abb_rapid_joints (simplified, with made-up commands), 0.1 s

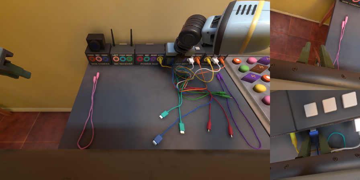R joints 134 32 -117 91 83 -60 62, 633 -187 53, 38 0 -93, 0 -100 0, 21. L joints 151 79 -102 132 -88 89 -127, 418 348 186, 35 0 -94, 1 -100 0, 25. Torso joints 388. Base. Head 0 55. Camera 192 0 429, 57 0 -82, 0 -100 0
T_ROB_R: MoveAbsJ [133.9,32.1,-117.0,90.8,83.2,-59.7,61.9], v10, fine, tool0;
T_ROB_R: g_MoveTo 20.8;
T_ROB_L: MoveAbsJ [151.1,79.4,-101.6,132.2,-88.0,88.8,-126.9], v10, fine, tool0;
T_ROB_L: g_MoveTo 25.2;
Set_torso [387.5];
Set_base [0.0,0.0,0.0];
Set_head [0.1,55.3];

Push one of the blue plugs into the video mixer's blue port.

T_ROB_R: MoveAbsJ [133.3,31.4,-116.7,88.7,83.5,-59.4,60.6], v100, fine, tool0;
T_ROB_R: g_MoveTo 0.0;
T_ROB_L: MoveAbsJ [151.0,79.2,-101.7,131.9,-88.0,88.7,-127.0], v20, fine, tool0;
Set_head [0.0,55.2];
